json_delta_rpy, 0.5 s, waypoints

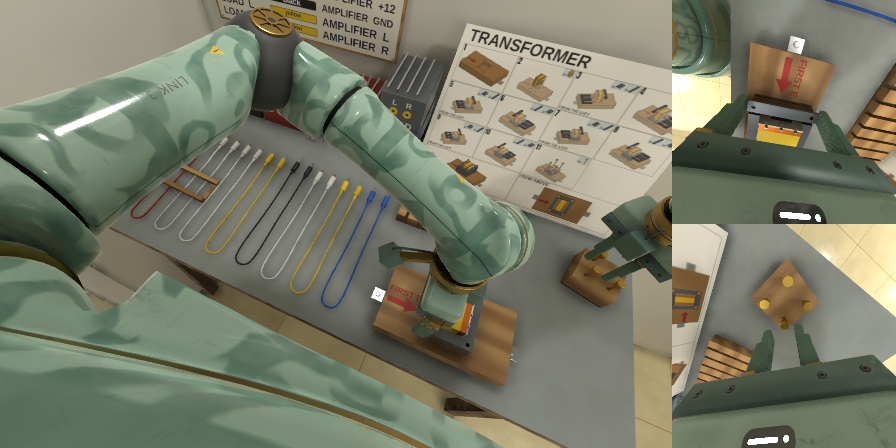R 509 -289 88, 0 0 -100, -70 -71 -1, 30. L 327 -43 84, 0 0 -100, 100 1 0, 95. Base. Head 25 60. Camera 128 28 575, 46 22 -86, 43 -90 0

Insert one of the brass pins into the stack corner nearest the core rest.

{"right": {"position": {"x": -0.5, "y": -1.9, "z": -14.1}}, "left": {"position": {"x": 0.5, "y": -4.7, "z": -4.3}, "rotation": {"roll": 0.1, "pitch": 0.0, "yaw": 0.1}, "grip": 0.77}, "base": {"forward": 0.0, "left": 0.1, "turn_left": 0.0}, "head": {"pan": 0.1, "tilt": -0.1}}
